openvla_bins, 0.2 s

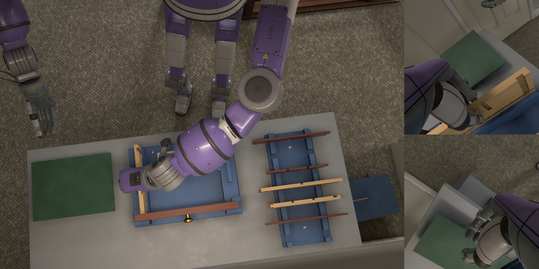R -458 -4 1091, 12 99 5, -3 -5 100, 16, tips 15 31 124, 21 62 125, 4 63 125, -12 63 122. L -183 129 1102, 2 22 98, 100 -10 0, 9, tips 16 -32 125, 23 -56 127, 5 -56 125, -13 -55 122. Base. Camera 1193, 0 -22 -98

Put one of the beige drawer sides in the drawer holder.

128 128 128 128 128 128 44 128 128 128 128 128 128 128 128 128 128 128 128 128 128 128 128 128 128 29 128 130 128 128 126 128 128 126 128 128 126 128 128 128 128
